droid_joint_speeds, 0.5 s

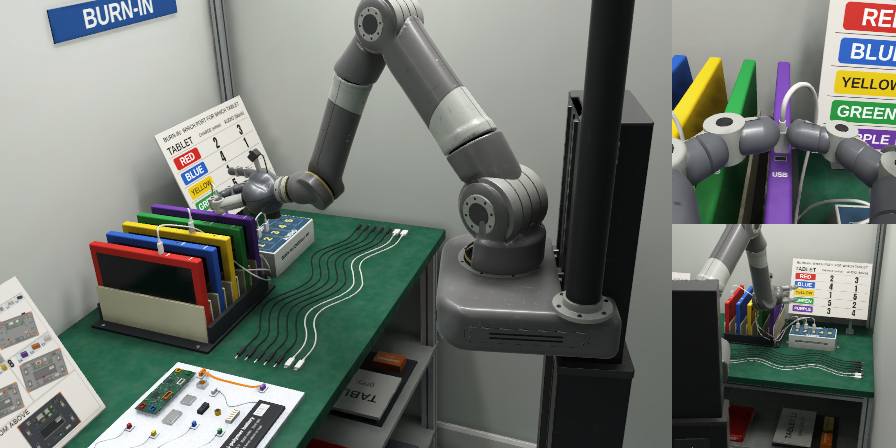R joints 40 37 8 122 -4 -67 111, 698 -301 247, 95 -22 -20, -23 -97 1, 4, tips 0 -15 159, 30 95 176, 0 12 161, -30 94 177. Torso joints 784. Base. Camera 108 1139 854, 19 -89 -41, -98 -19 -6

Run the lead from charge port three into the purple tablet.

[0.01, 0.05, 0.01, -0.02, 0.01, -0.04, 0.00, 1.00, 0.000, 0.000, 0.000, 0.000, 0.000, 0.000, 0.000, 0.000, 0.000, 0.000, 0.000, 0.000, 0.000, 0.000, 0.000, 0.000]
